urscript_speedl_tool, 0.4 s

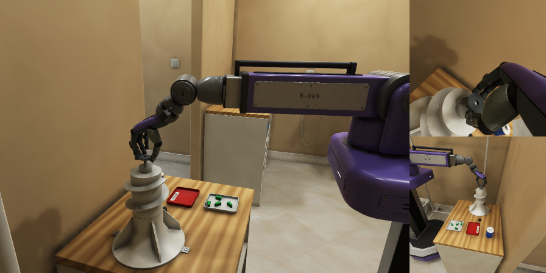R -167 282 683, -4 100 1, -95 -4 29, 30, tips 15 25 121, 21 69 122, 4 71 123, -12 65 119, -28 67 108. Camera 584, 1 30 95, 100 -2 0

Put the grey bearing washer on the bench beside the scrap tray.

speedl(in_tool([-0.131, 0.024, 0.020, 0.00, 0.00, 0.00]), a=5)
rq_move(214)
set_thumb([0.000, 0.000, 0.000])
set_index([0.000, 0.000, 0.000])
set_middle([0.000, 0.000, 0.000])
set_ring([0.000, 0.000, 0.000])
set_little([0.000, 0.000, 0.000])
